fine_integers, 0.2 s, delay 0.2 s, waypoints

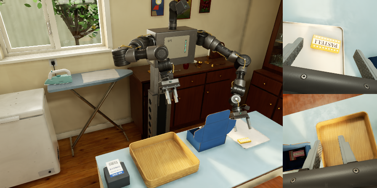R 614 -292 1231, 56 0 -83, 0 -100 0, 34. L 659 262 910, 67 -10 -73, -14 -99 0, 104. Base. Camera 1467 -809 1795, -83 32 -47, 37 93 -1
61383,-29169,123085,30036,7,9197,3429,65906,26219,90984,28693,-2037,11215,10396,0,0,0

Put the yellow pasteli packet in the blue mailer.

61459,-29210,123056,29984,74,9292,3429,67792,26487,89144,28603,-2217,11289,10396,12,0,-1
